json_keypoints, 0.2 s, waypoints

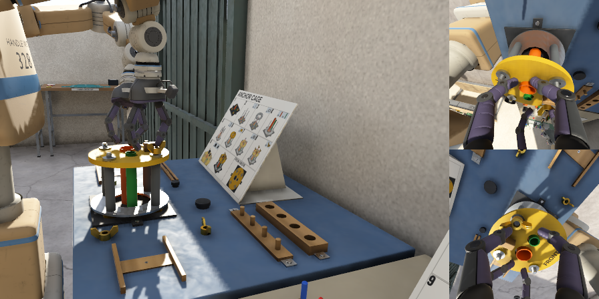R 339 -49 175, -1 0 -100, -90 -45 0, 44, tips 0 -29 145, 0 32 146. L 299 63 161, -22 -42 -88, 97 -3 -23, 20, tips 0 19 146, 0 -18 146. Base. Camera 163 -864 367, 40 88 -24, 91 -41 3
{"right": {"points": [339.9, -48.6, 295.5, 367.9, -34.3, 175.3, 310.6, -62.8, 175.6], "thumb": [0.0, -28.7, 145.3], "index": [0.0, 31.9, 146.4]}, "left": {"points": [326.1, 113.3, 266.7, 318.8, 62.0, 156.7, 280.2, 63.2, 165.9], "thumb": [0.0, 18.7, 145.8], "index": [0.0, -17.6, 146.3]}, "base": [0.0, 0.0, 0.000]}

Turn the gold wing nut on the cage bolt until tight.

{"right": {"points": [345.7, -75.6, 294.6, 376.3, -60.3, 174.7, 315.0, -90.6, 174.6], "thumb": [0.0, -33.9, 146.3], "index": [0.0, 32.0, 146.3]}, "left": {"points": [326.4, 113.2, 262.0, 322.9, 62.7, 150.4, 274.8, 63.9, 162.3], "thumb": [0.0, 28.3, 148.6], "index": [0.0, -18.0, 146.4]}}
